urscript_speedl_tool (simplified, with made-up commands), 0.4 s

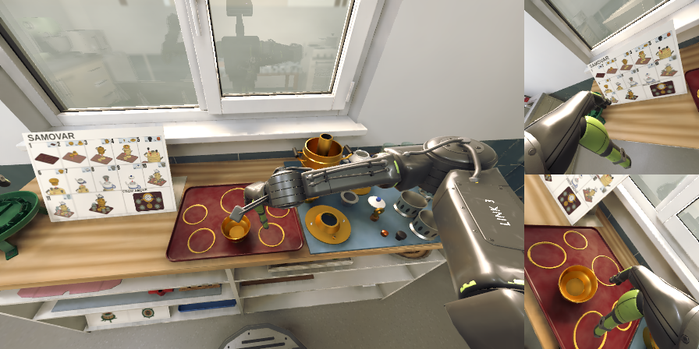R -16 449 326, 2 100 4, -53 -2 85, 87, tips 15 -5 124, 23 95 127, 6 99 125, -10 40 66, -21 39 60. L -467 240 192, 0 100 -1, 56 -1 -83, 96, tips 15 12 123, 21 -106 124, 4 -106 125, -13 -107 122, -28 -104 102. Base. Head -6 42. Camera 544, 0 67 74, 100 0 0

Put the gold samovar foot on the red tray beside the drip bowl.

right: speedl(in_tool([-0.236, -0.067, -0.078, 0.02, 0.01, 0.32]), a=5)
right: rq_move(26)
right: set_thumb([0.000, 0.002, -0.001])
right: set_index([-0.001, -0.001, 0.001])
right: set_middle([0.002, -0.002, 0.000])
right: set_ring([0.000, 0.000, 0.000])
right: set_little([0.001, 0.000, 0.002])
left: speedl(in_tool([-0.001, 0.001, 0.000, 0.00, 0.00, 0.00]), a=5)
left: rq_move(0)
left: set_thumb([0.000, 0.000, 0.000])
left: set_index([0.000, 0.000, 0.000])
left: set_middle([0.000, 0.000, 0.000])
left: set_ring([0.000, 0.000, 0.000])
left: set_little([0.000, 0.000, 0.000])
set_base([0.000, 0.000, 0.000])
set_head([0.00, 0.00])
